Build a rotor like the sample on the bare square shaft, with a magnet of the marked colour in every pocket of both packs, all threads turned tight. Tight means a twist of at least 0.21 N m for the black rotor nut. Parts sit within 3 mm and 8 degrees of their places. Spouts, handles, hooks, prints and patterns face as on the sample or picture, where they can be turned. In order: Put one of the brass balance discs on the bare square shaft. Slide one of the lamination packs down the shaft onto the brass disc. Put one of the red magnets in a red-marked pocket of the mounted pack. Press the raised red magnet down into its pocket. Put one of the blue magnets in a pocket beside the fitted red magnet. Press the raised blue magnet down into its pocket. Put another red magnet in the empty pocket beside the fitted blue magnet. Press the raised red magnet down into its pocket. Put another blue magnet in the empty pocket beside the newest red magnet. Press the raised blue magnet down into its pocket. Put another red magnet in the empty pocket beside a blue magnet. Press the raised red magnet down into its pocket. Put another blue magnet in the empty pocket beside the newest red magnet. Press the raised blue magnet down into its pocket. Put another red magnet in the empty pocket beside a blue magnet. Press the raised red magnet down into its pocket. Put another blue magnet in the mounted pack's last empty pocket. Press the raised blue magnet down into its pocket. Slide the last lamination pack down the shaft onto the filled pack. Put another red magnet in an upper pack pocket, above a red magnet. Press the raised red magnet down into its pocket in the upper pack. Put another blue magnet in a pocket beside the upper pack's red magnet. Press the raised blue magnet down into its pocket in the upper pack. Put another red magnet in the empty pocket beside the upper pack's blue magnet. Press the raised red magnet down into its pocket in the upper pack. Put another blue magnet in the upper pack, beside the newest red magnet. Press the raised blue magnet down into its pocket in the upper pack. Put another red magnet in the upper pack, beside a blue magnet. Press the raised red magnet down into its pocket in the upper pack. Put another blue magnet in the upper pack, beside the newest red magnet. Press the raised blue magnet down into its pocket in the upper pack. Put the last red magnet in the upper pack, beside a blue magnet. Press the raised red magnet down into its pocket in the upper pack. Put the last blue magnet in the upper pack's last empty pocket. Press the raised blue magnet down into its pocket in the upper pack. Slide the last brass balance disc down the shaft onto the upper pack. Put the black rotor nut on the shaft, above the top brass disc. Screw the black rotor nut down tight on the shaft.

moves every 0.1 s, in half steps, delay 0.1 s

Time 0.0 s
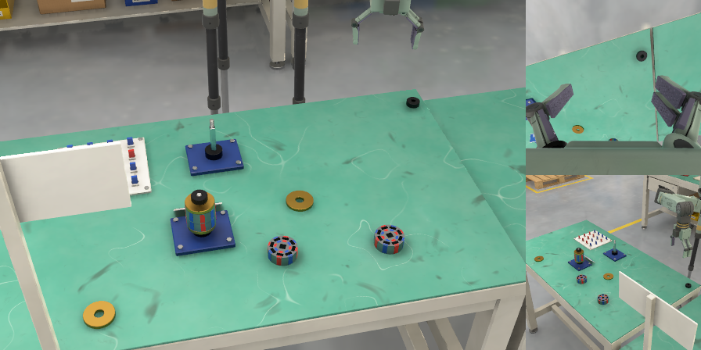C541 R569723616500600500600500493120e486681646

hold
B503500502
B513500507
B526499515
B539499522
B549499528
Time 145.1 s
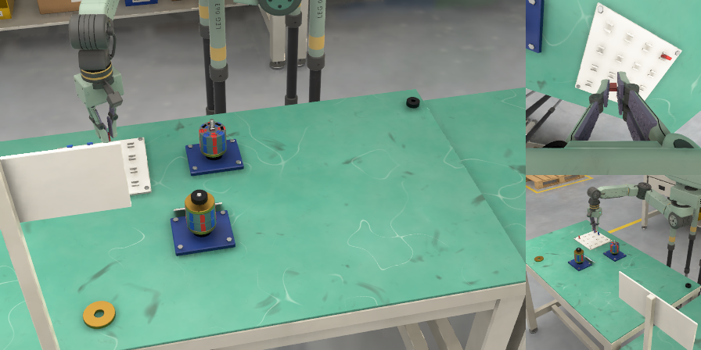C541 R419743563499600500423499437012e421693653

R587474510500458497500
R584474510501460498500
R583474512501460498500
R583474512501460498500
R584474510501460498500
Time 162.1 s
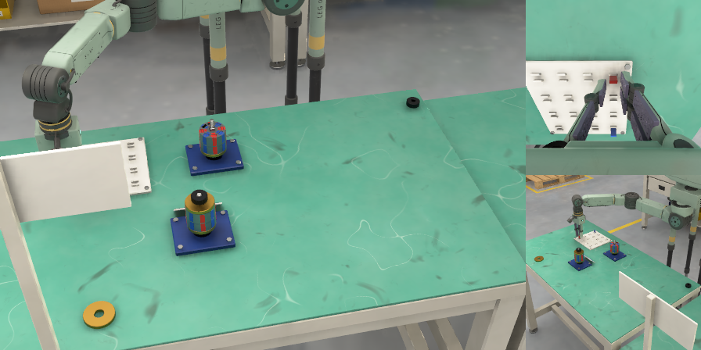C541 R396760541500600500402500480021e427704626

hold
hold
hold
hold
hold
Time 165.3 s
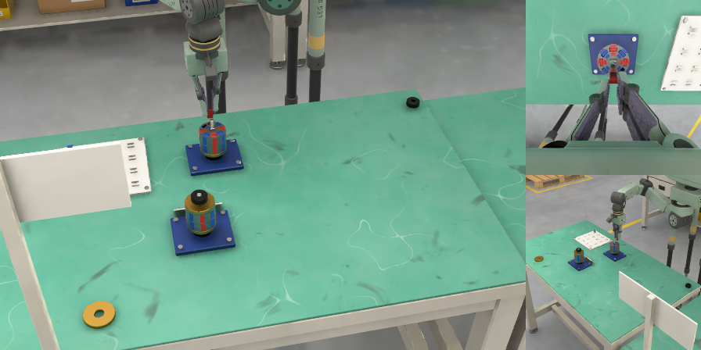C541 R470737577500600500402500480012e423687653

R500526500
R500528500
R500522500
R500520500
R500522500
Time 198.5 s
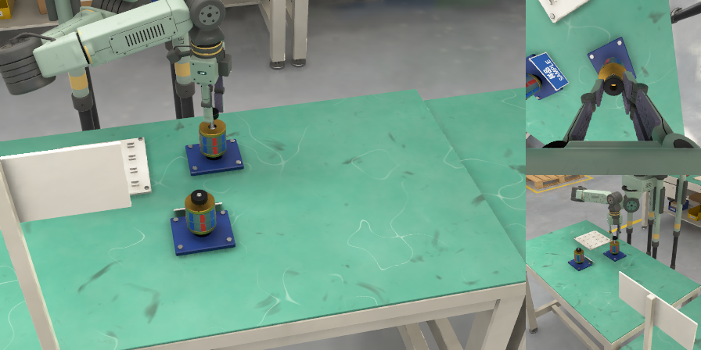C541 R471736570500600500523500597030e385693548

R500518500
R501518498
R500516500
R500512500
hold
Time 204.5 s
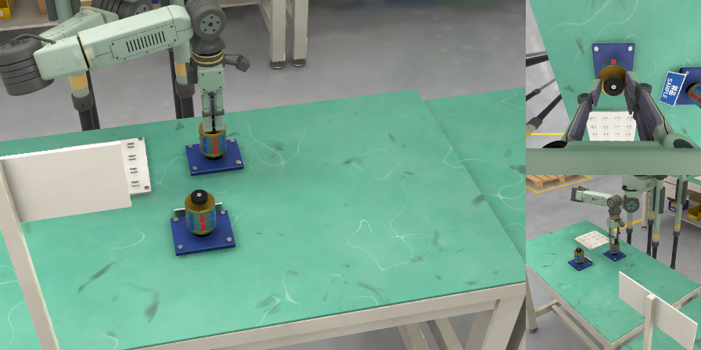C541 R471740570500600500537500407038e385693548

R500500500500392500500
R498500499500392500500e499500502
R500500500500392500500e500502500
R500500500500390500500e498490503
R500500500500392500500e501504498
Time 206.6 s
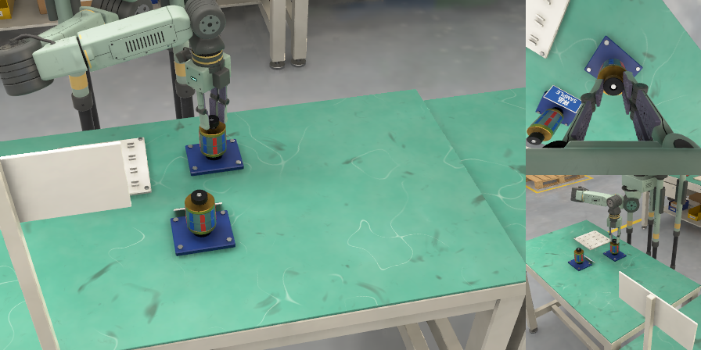C541 R471740570500600500566500575030e384694548

R500500500500506500500
R500500500500542500500
R500500500500584500500
R500500500500606500500
R500500500500608500500e491444521
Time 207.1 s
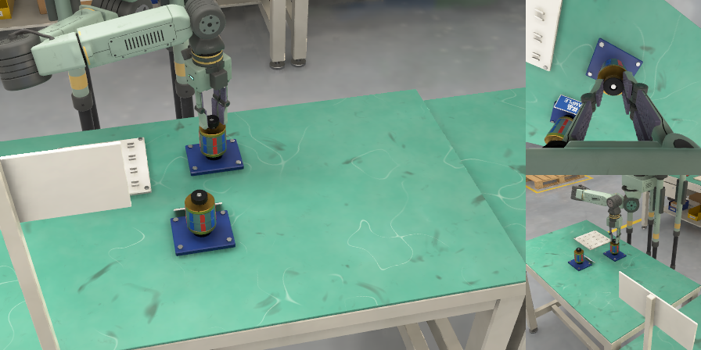C541 R471740570500600500590500544030e383688550

R500500500500608500500
R500500500500612500500e500476510
R500500500500610500500e501488506
R500500500500608500500e501502498
R502500501500608500500e500492503
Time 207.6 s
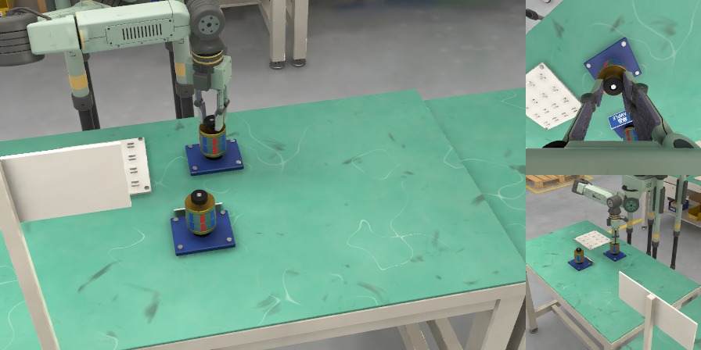C541 R471740570500600500587500451030e382681553

R500500500500608500500e501504498
R502500501500610500500e500494503
R500500500500610500500e501502498
R502500501500608500500e498500499
R500500500500608500500e500506497
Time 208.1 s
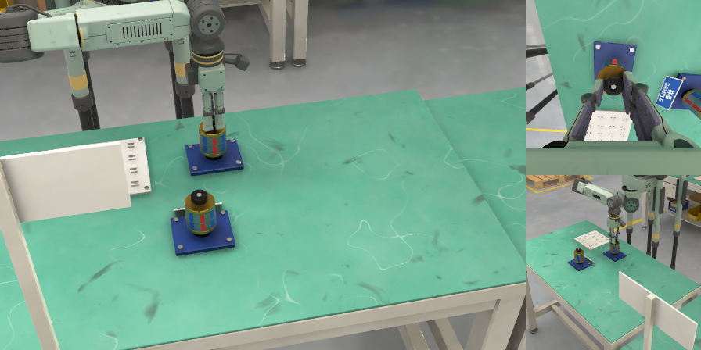C541 R471740570500600500509500400030e382681553

R502500501500610500500e497498500
R502500501500610500500e501502498
R502500501500610500500e499494502
R502500501500610500500e498500499
R502500501500610500500e499494502
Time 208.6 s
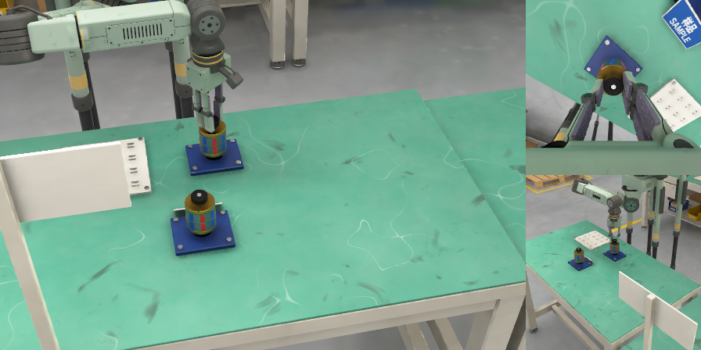C541 R471740570500600500429500430030e383681553

R502500501500608500500e501502498
R502500501500608500500e498508496
R502500501500610500500e501502498
R502500501500610500500e500500500
R502500501500612500500e499496502
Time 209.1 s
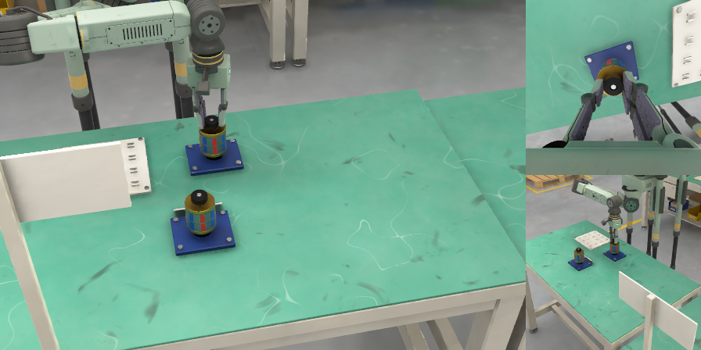C541 R471741570500600500404500528030e383681553

R502500501500612500500
R502500501500602500500e496460518
R502500501500564500500
R502500501500526500500
hold
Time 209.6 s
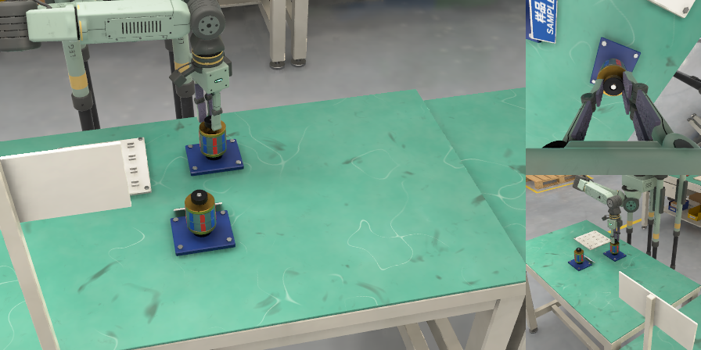C541 R471741570500600500452500588030e382675556

hold
R502500501500500500510
R502500501500498500508
hold
hold
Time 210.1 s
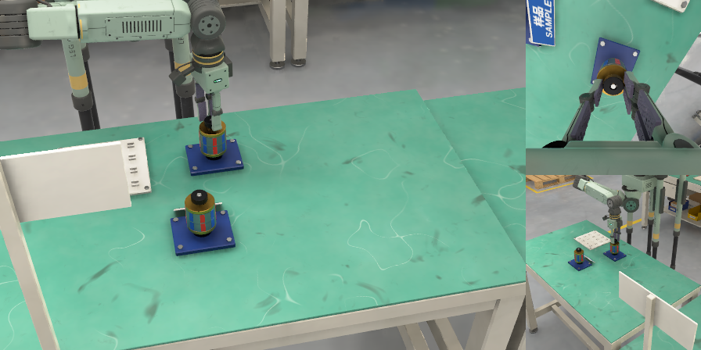C541 R471741570500600500453500588038e382675556

R498500499500494500500
R500500500500458500500
R500500500500418500500
R500500500500394500500e504554475
R500502500500392500500
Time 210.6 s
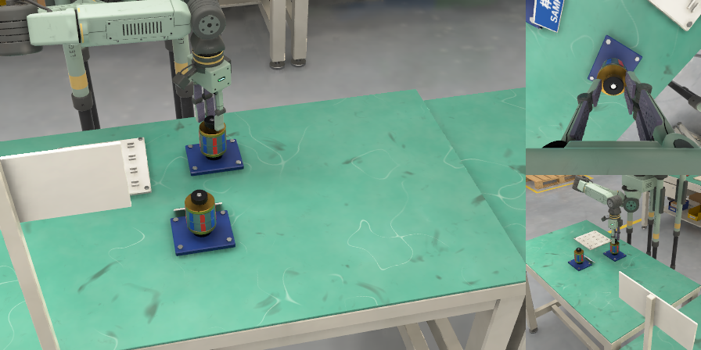C541 R471741570500600500423500564038e383682553

R500502500500392500500
R502500501500390500500e511552480
R502500501500390500500
R500500500500392500500e506524492
R500500500500390500500e500508497
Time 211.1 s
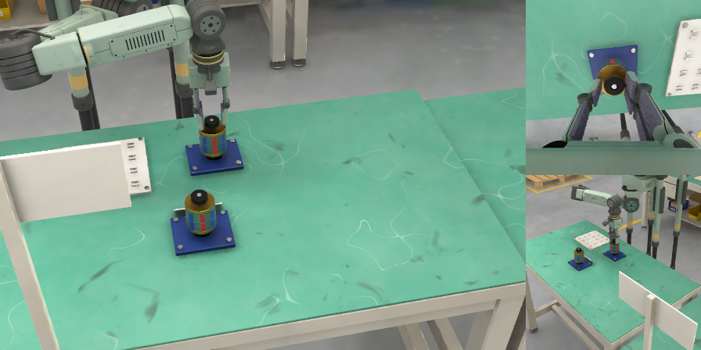C541 R471741570500600500402500481038e384692549

R499500502500392500500e501506498
R500500500500392500500e500500500
R500500500500390500500e500500500
R500500500500392500500e499494502
R500500500500390500500
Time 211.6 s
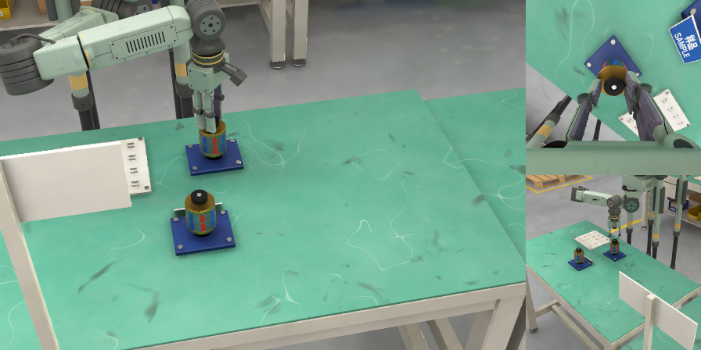C541 R471741570500600500470500405038e385693548

R498500499500392500500e499496502
R500500500500390500500e500500500
R500500500500390500500e496486505
R500500500500392500500
R498500499500392500500e502498501
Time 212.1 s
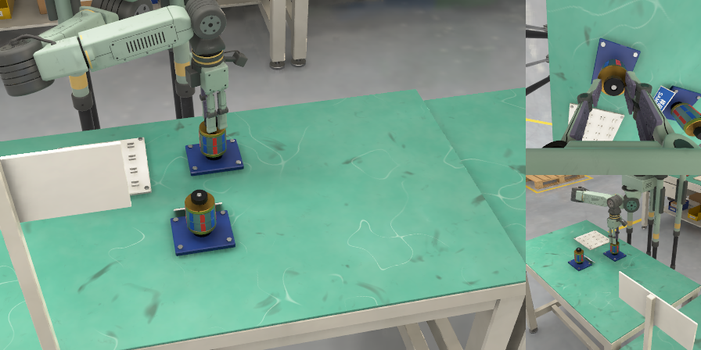C541 R471741570500600500562500421038e385694548

R500500500500388500500e500498500
R500500500500392500500e501504498
R500500500500390500500e500500500
R500500500500390500500e500500500
R500500500500392500500e499494502
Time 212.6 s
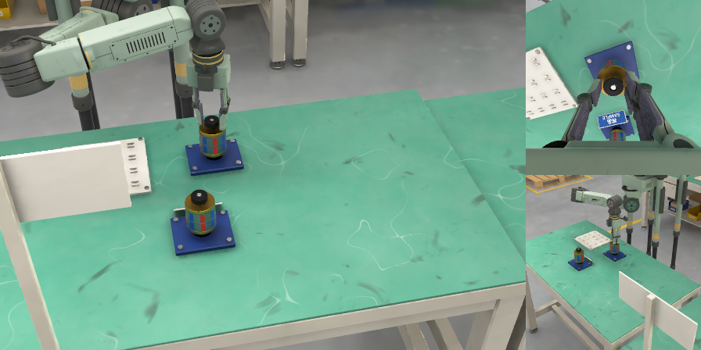C541 R471741570500600500600500508038e385694548

R500500500500392500500
R500500500500398500500e499494502
R500502500500434500500e495482506
hold
R500500500500496500500
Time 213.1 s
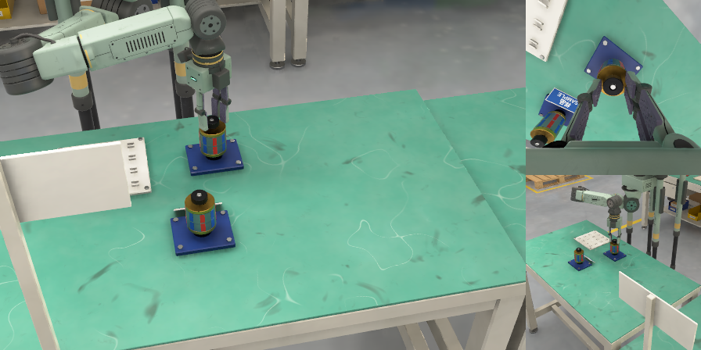C541 R471741570500600500565500576038e384692549

hold
R500500500500500500482
hold
hold
hold
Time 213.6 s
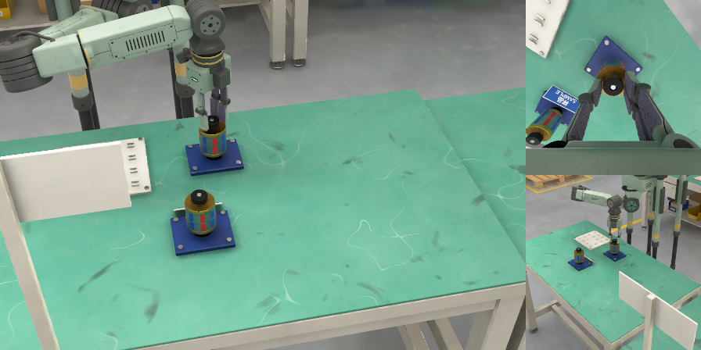C541 R471741570500600500565500576033e384692549

hold
hold
hold
hold
R500500500500508500500
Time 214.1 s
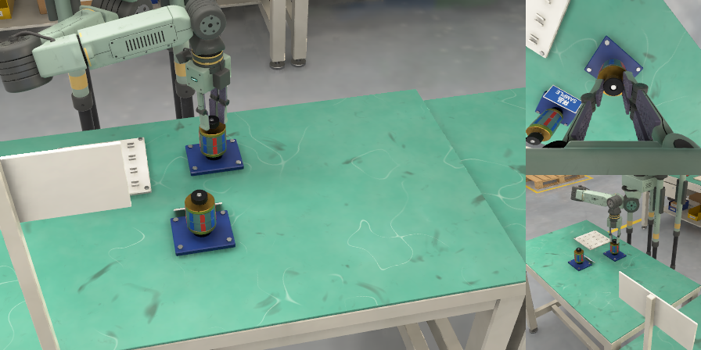C541 R471741570500600500565500576030e384692549

R500500500500544500500
R502500501500584500500
R502500501500604500500
R500500500500610500500
R500500500500608500500
